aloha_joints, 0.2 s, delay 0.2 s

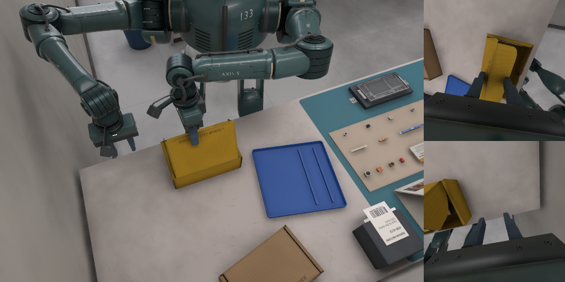R joints 121 55 -118 103 -74 84 23, 454 -281 143, 1 0 -100, 35 -94 0, 40. L joints 108 -3 -93 83 98 -92 16, 427 -88 177, 18 7 -98, -92 -35 -19, 41. Torso joints 307. Base. Camera 864 -18 865, -52 -2 -86, -2 100 -1
[1.892, -0.045, -1.616, 1.443, 1.711, -1.605, 0.272, 0.38, 2.109, 0.952, -2.058, 1.793, -1.287, 1.469, 0.397, 0.36, 0.307, 0.000, 0.000, 0.000]

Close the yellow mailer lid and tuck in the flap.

[1.919, -0.080, -1.668, 1.532, 1.659, -1.568, 0.386, 0.36, 2.109, 0.951, -2.058, 1.792, -1.288, 1.468, 0.397, 0.36, 0.307, 0.000, 0.000, 0.000]
